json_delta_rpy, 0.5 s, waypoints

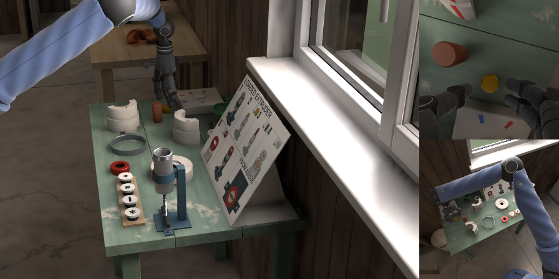R 849 -357 58, 0 0 -100, 49 87 0, 53, tips 0 -39 176, 15 37 178, -15 37 178. Base. Camera -725 -1751 990, 70 53 -47, 60 -80 0

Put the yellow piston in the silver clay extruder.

{"arm": {"position": {"x": -1.6, "y": -1.2, "z": -30.0}, "rotation": {"roll": 0.0, "pitch": 0.1, "yaw": 0.0}, "grip": 0.26, "thumb": {"thumb_x": 0.0, "thumb_y": 4.3, "thumb_z": 0.1}, "index": {"index_x": 0.0, "index_y": -3.7, "index_z": 0.6}, "middle": {"middle_x": 0.0, "middle_y": -3.7, "middle_z": 0.6}}, "base": {"forward": -0.3, "left": 0.2, "turn_left": 0.0}}
